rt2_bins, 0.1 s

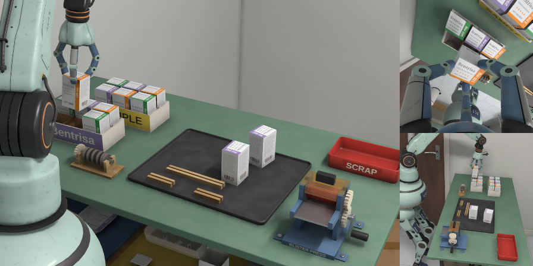R 475 284 198, -9 9 -99, 3 -100 -9, 49, tips 0 -32 146, 29 16 146, -29 16 146. Base. Camera -675 -732 843, 77 43 -48, 49 -87 0

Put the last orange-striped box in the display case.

0 128 128 125 129 129 128 193 128 128 128 128 128 128 128 128 128 128 128 128
